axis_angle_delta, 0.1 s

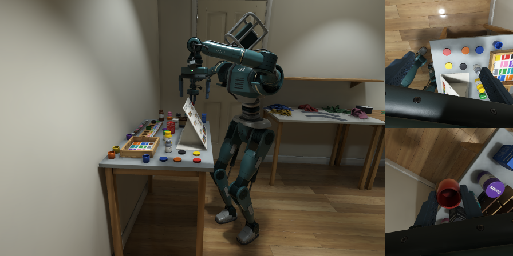R 93 -669 941, 1 0 -100, -29 96 -1, 38. L 533 270 1161, 0 1 -100, 71 -71 0, 110. Base. Camera 949 1125 1299, -41 -86 -29, -90 43 2

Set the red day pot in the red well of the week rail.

right position: 0.0 0.0 0.0; gripper: 3.5
left position: 0.0 0.0 0.0
base: -0.1 0.2 0.8
